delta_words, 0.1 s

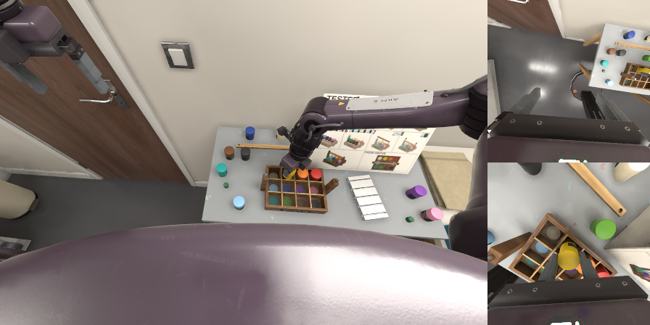R 175 646 310, 0 100 0, 75 0 66, 40. L -333 257 301, 0 100 0, 100 0 0, 110. Base. Head 0 62. Camera 729, 0 88 47, 100 0 0

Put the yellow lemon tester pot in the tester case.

R down 19 tipaway 0 close 39 L right 0 B500500500 E500500
